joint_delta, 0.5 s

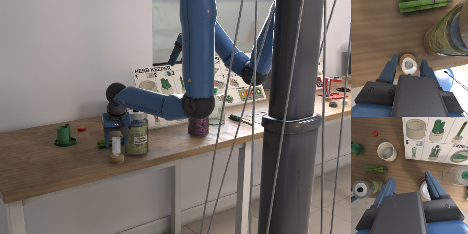R joints -15 17 118 0 -103 0, 571 -83 332, 51 14 -85, 25 -97 0, 72. L joints 20 -10 104 17 -75 -42, 447 284 80, 41 -15 -90, -35 -94 0, 55. Torso joints 815. Base. Camera -899 958 597, 79 -55 -27, -57 -82 0

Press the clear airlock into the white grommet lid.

R500500499500501500500 L496503488499510501460 B500500500
